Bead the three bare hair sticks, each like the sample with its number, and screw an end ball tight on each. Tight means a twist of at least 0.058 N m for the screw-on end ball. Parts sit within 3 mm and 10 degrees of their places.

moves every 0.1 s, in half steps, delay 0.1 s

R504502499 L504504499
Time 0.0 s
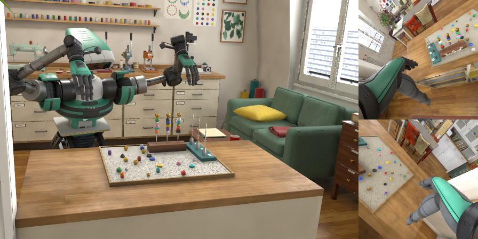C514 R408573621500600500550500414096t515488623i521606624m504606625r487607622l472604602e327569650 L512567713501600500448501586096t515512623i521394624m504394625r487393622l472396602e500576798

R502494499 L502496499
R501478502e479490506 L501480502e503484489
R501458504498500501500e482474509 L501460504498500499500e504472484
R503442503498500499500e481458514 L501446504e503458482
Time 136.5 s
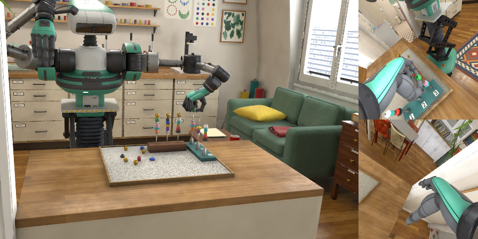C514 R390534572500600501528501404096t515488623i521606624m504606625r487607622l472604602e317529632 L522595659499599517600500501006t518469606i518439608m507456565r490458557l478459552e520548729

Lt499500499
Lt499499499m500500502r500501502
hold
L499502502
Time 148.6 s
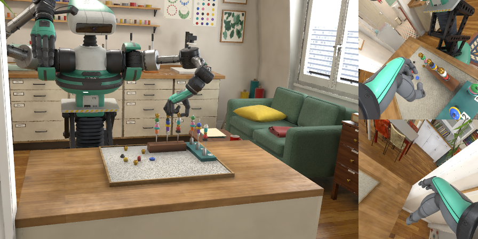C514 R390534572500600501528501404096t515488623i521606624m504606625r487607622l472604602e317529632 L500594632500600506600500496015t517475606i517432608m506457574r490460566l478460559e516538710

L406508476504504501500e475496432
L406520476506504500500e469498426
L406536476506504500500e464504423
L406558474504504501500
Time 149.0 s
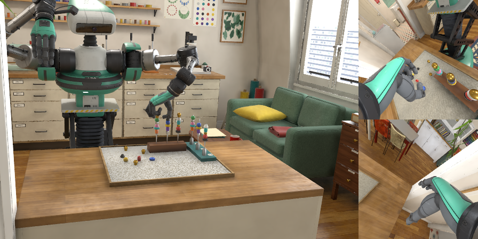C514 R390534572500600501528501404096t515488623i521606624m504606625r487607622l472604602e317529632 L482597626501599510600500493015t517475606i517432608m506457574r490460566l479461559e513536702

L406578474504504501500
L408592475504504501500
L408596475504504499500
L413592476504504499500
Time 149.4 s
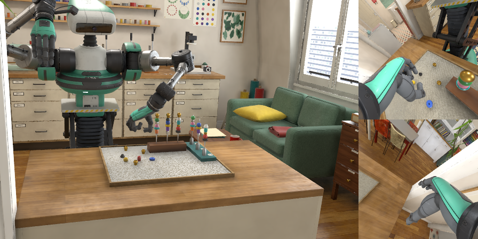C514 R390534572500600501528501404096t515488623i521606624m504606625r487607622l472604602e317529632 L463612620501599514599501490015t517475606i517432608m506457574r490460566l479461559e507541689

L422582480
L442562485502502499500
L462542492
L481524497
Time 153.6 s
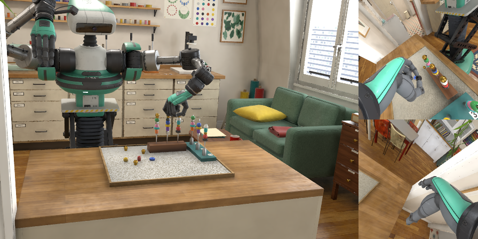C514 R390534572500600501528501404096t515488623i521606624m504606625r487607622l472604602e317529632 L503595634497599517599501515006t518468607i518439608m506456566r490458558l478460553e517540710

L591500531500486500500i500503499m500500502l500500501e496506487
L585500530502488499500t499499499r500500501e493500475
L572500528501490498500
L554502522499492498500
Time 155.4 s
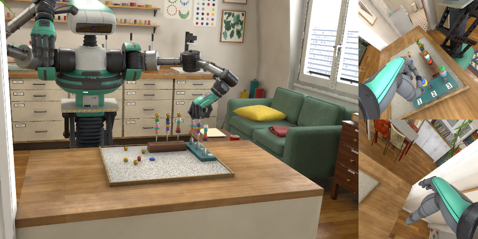C514 R390534572500600501528501404096t515488623i521606624m504606625r487607622l472604602e317529632 L527598641496598517596500527006t518468607i518439608m506456567r490458560l478460554e518543713

L497514505
L497514505t500499499
L497510505i500501500
Lt500501500i500499500
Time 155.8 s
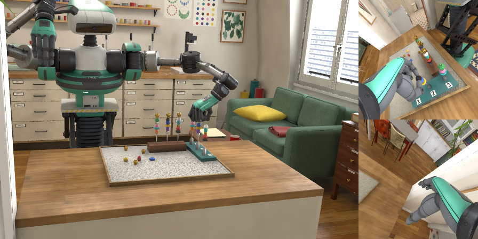C514 R390534572500600501528501404096t515488623i521606624m504606625r487607622l472604602e317529632 L527601641496599517596500527006t518468607i518439608m506456567r490458560l478460554e518544713

L497502505t500502500
Lt500503500i500498499
Lt499504500i499495500m500500501r500500501l500500501
Li499495500m500501504r500500502l501501502
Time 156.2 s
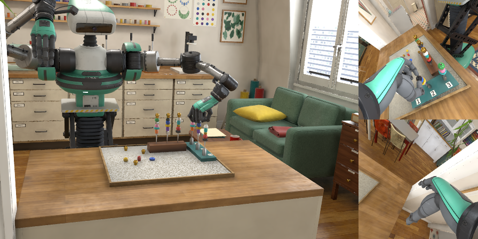C514 R390534572500600501528501404096t515488623i521606624m504606625r487607622l472604602e317529632 L527602641496599517596500527008t518470607i518438608m506456567r490458560l478460554e518544713

Lt500501500m500501505l501501504
L497492505m500500505r500500502
L497478505m500500503r499500502l500500502
L497454505i500500499l500500502
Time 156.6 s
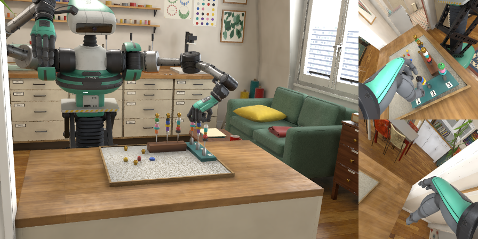C514 R390534572500600501528501404096t515488623i521606624m504606625r487607622l472604602e317529632 L527602641496599517596500527013t517473607i517433608m506457572r490458562l479461558e518544713

L497430505r500500502e490476472
L497424505
L497438505r500501501
L497464505r500501501
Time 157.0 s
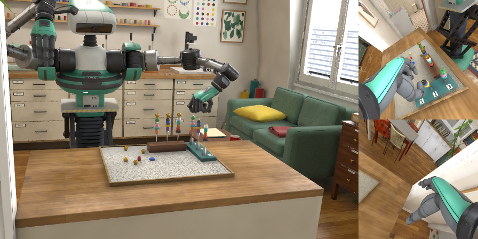C514 R390534572500600501528501404096t515488623i521606624m504606625r487607622l472604602e317529632 L527590641496599516596500527012t517472607i517433607m506457574r490458564l479461560e518540714

hold
L499498504r500501501
hold
hold
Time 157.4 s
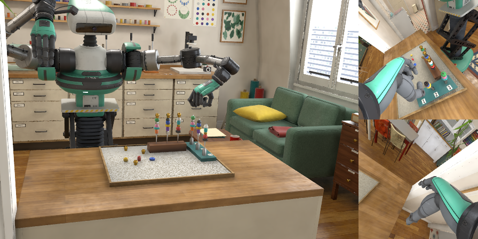C514 R390534572500600501528501404096t515488623i521606624m504606625r487607622l472604602e317529632 L527585641496599516596500527012t518472607i517433607m506457574r490459565l479461560e517539714

Li500500501
Lt500503504i500496506m500500505
Lt500513513i500484515m499495523
Lt501525517i502471516m498471544
Lt499530513i503470510m498448544
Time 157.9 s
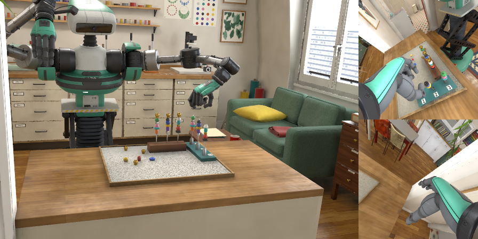C514 R390534572500600501528501404096t515488623i521606624m504606625r487607622l472604602e317529632 L528585641496599517596500527025t518480615i517423619m506456588r490460566l479461560e517539714

Lt500528504i505478502m500448527
Lt498516499i505490499m503462508
Lt498508499i504496500m502482501
hold
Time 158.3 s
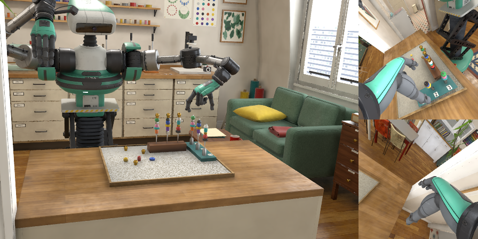C514 R390534572500600501528501404096t515488623i521606624m504606625r487607622l472604602e317529632 L528585641496599517596500527096t517510623i522395624m506399625r490460566l479461560e517539714

Li501499500m500497500
L495500505500498500500t500493502i500502501m500503500
L487500506500492500500t500487502i500507501m500509500
L474500505499482498500t500485501i500512501m500512500
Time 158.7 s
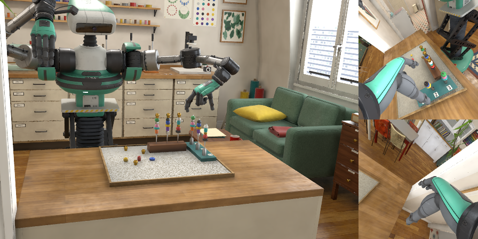C514 R390534572500600501528501404096t515488623i521606624m504606625r487607622l472604602e317529632 L527585641496599517596500527096t515509624i524396625m506396625r490460566l479461560e517539714

L454502504499464496500t500489500i500512500m500512500
L433500504498446494500t499492499i500510499m500512500
L416500504498432492500t499490500i500510500m500512500
L404498504498426492500t500486500i500512500m500512500
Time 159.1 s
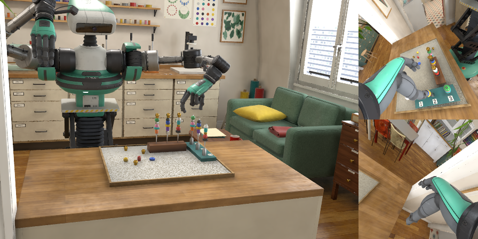C514 R390534572500600501528501404096t515488623i521606624m504606625r487607622l472604602e317529632 L517585641495599515585496553068t515494624i524411625m506411625r490460566l479461560e519540725

L399500503498422492500t500488500i500513500m500512500
L397500501500420492500t500490500i500512500m500512500
L399500501500420492500t500491500i500512500m500512500
L397500501502422493500t500491500i500505500m500505500
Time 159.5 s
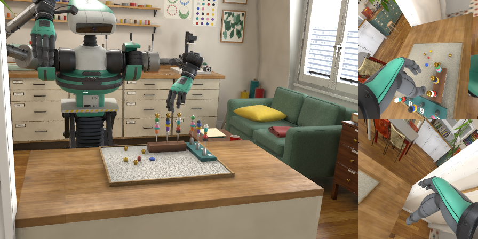C514 R390534572500600501528501404096t515488623i521606624m504606625r487607622l472604602e317529632 L498585641495599512544491589039t515480625i524426625m506426626r490460566l479461560e519546740

L399500501503422495500t500497500i500506500m500505500
L399504501505420495500t500496500m500503500e503458437
L401520500505420495500t500497499m500504499l500500499e500438409
L400538498507420496500t500498500m500502500l501500500e493426377
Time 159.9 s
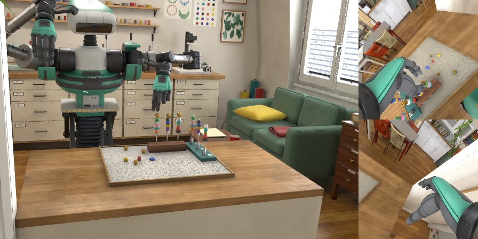C514 R390534572500600501528501404096t515488623i521606624m504606625r487607622l472604602e317529632 L478586640493599511491488599026t515474625i524433626m506433626r490460566l479461560e519544739

L402568500508420498500l501500500
L404586497508422498500
L413606499508428498500
L423608498506436498500e432500334
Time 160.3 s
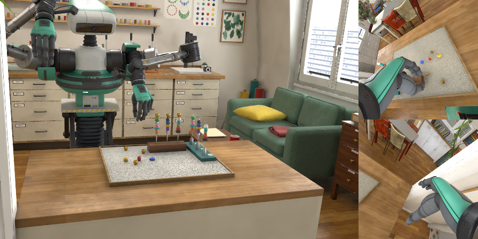C514 R390534572500600501528501404096t515488623i521606624m504606625r487607622l472604602e317529632 L459600639490599511441485579024t515473625i524434626m506434626r490460566l479461559e516532714

L442604501504454501500e441524375
L463590502502472501500e457534419
L485568504e478532456
L495542504498496501500
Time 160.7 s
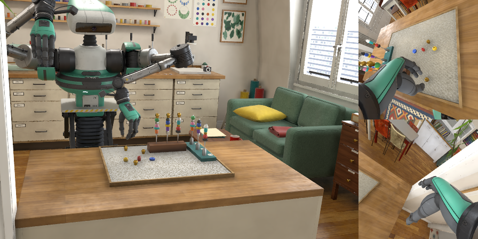C514 R389534572500600501528501404096t515488623i521606624m504606625r487607622l472604602e317529632 L448619638487599510421483559024t515473625i524434626m506434626r490460566l479461559e505534688

L501520502
L499510502
hold
hold
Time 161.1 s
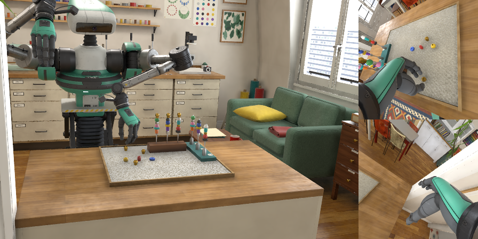C514 R390534572500600501528501404096t515488623i521606624m504606625r487607622l472604602e317529632 L448623638486599509421483559024t515473625i524434626m506434626r490460566l479461559e504537686

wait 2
Le494494493
Le486478487
Le479468485
Re519506493 L501502502e482474486
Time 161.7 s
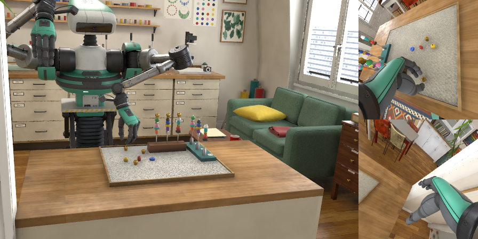C514 R390534572500600501528501404096t515488623i521606624m504606625r487607622l472604602e317529632 L448623638486599509421483559024t515473625i524434626m506434626r490460566l479461559e503535685

hold
hold
hold
hold
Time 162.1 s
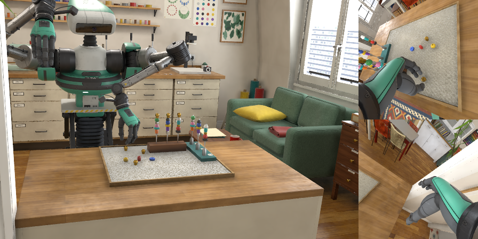C514 R389534572500600501528501404096t515488623i521606624m504606625r487607622l472604602e317530632 L448623638486599509421483559024t515473625i524434626m506434626r490460566l479461559e501531685

hold
L500516506
L500530506502500499500
Re517500493 L502540506e498536484
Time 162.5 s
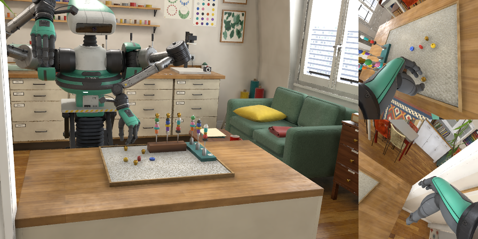C514 R389534572500600501528501404096t515488623i521606624m504606625r487607622l472604602e317530632 L448625638486599510421483559024t515473625i524434626m506434626r490460566l479461559e501531684

L501536502t500496500i500503500m500503500e501542489
L499530502t500494500i500505500m500505500e499538490
L499520504i500506500m500506500e498524492
L499512504t500494500i500506500m500506500
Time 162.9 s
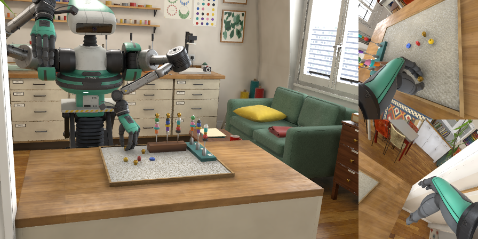C514 R390534572500600501528501404096t515488623i521606624m504606625r487607622l472604602e317529632 L448632638486599510421483559016t515469625i524437626m506438626r490460566l479461559e501538683

Lt500495500i500506500m500506500
Lt500498500i500502500m500501500
Lt501494498i500502499m500502498
Lt501489496i499503498m500504497r500500497l500500498
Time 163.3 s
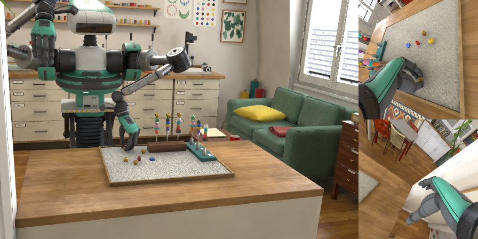C514 R390534572500600501528501404096t515488623i521606624m504606625r487607622l472604602e317529632 L448632638487599510421483559011t515467625i524441626m506441626r490460566l479461559e502539683

Lt501486495i499505498m500506497
Lt501488496r500500497l500500497
L499496504i499506498r500500497l501500497
L499486504r500500497
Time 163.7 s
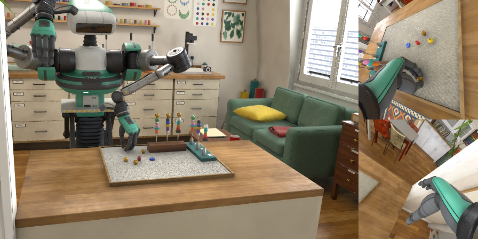C514 R390534572500600501528501404096t515488623i521606624m504606625r487607622l472604602e317529632 L448632638487599510421483559009t515465624i524440625m506441625r490460563l479461557e502539683

L501464502r500500497l501499498
L500438500r500500497l500500498
L502416501500498500500
L508402506499494498500r500499497l500500498e510458528
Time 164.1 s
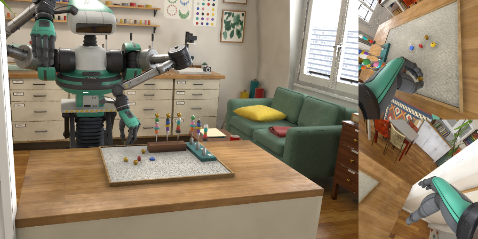C514 R390534572500600501528501404096t515488623i521606624m504606625r487607622l472604602e317529632 L449623638486599510421483559009t515465624i524441625m506441625r490460559l479460554e503536685

L525394510499486498500e516456541
L548390516500474500500e525460560
L573396524500462500500r499499499l500499499e530474573
L593400528502452499500
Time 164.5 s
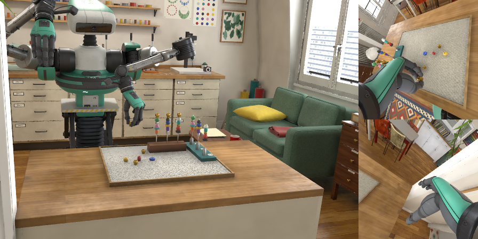C514 R389534572500600501528501404096t515488623i521606624m504606625r487607622l472604602e317529632 L455602641486599508414484548009t515465624i524441625m506441625r490459557l479460552e507527695

L602414532502446499500
L607434533502442499500r500498499l500499499
L607460533502442499500
L608482532501442498500e517522545
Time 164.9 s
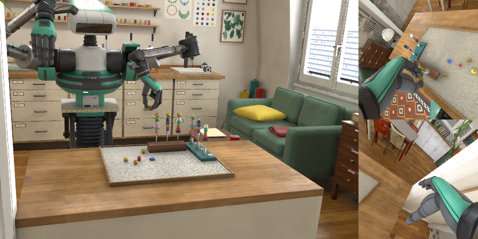C514 R390534572500600501528501404096t515488623i521606624m504606625r487607622l472604602e317529632 L475586646483599502402483514009t515465624i524441625m506441625r490458556l478459551e514526713

L609498534501442498500e513522540
L609502534501442498500
L607502535499442498500
L609502534499442498500
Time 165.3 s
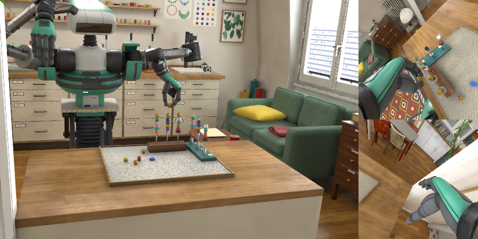C514 R390534572500600501528501404096t515488623i521606624m504606625r487607622l472604602e317529632 L497584652483599495405483475009t515465624i524441625m506441625r490457556l478458551e518533726

L603510534501444498500
L594520532501448498500
L575528525501458498500
L553530519501472498500
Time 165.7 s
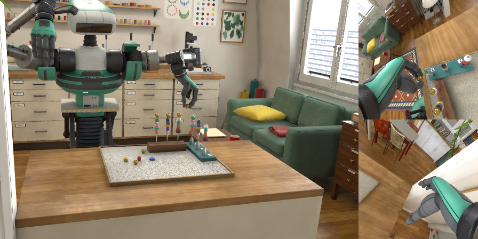C514 R390534572500600501528501404096t515488623i521606624m504606625r487607622l472604602e317529632 L516586658486598490420483442009t515465624i524441625m506441625r490457556l478458551e519539734

L528524513499484498500
L510516508
hold
hold
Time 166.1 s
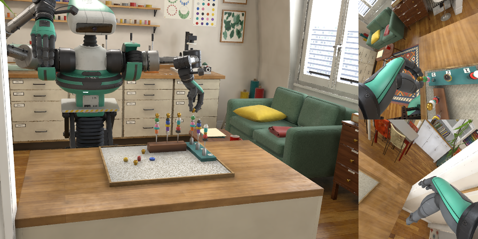C514 R390534572500600501528501404096t515488623i521606624m504606625r487607622l472604602e317529632 L522590659488599488426483435009t515465624i524441625m506441625r490457556l478458551e519542736

hold
L499506504t502489497i498507498m499507497
L501508504
L501512504
L499512504
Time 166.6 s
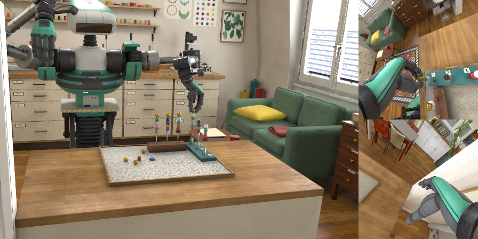C514 R390534572500600501528501404096t515488623i521606624m504606625r487607622l472604602e317529632 L522591659488599488426483435009t515465624i524441625m506441625r490457556l478458551e519542735

L497512505
L499510504i499506498m500505498
hold
hold
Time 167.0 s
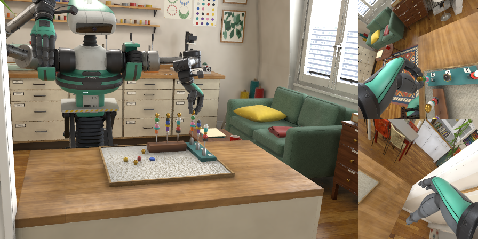C514 R390534572500600501528501404096t515488623i521606624m504606625r487607622l472604602e317529632 L522593659488599488426483435009t515466624i523441625m506442625r490457556l478458551e519542736

L499500502
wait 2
L499502502501516502500
L499502502501532502500
L501502502500554500500
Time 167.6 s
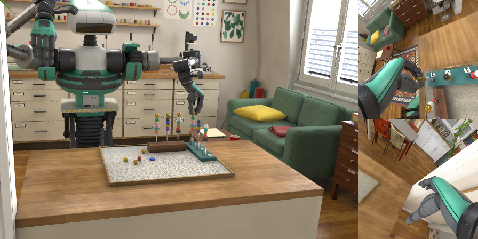C514 R390534572500600501528501404096t515488623i521606624m504606625r487607622l472604602e317529632 L522594659487599489424483437009t515465624i524441625m506441625r490457556l478458551e519543736

L501502502500572500500
L499502502500582500500
L499502502500584500500
L498502501500584500500
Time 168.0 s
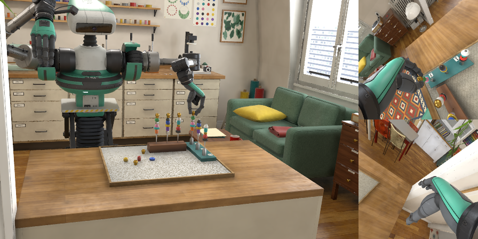C514 R390534572500600501528501404096t515488623i521606624m504606625r487607622l472604602e317529632 L522594659484599496404483477009t515465624i524441625m506442625r490457556l478458551e519547743

L498502501500584500500
L498502501498582501500
L498502501498582501500e491522519
L498502501500584500500
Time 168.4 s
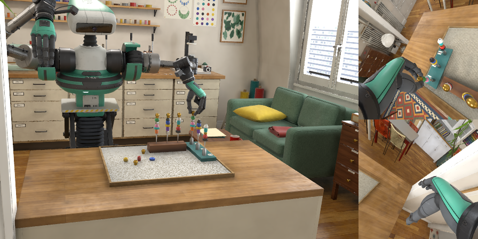C514 R390534572500600501528501404096t515488623i521606624m504606625r487607622l472604602e317529632 L522594659484599506407483533009t515465625i524441625m506442625r490457556l478458551e516554753

L496500501500584500500
L497502503500584500500
L497502503498582501500e500502494
L497500503499582502500
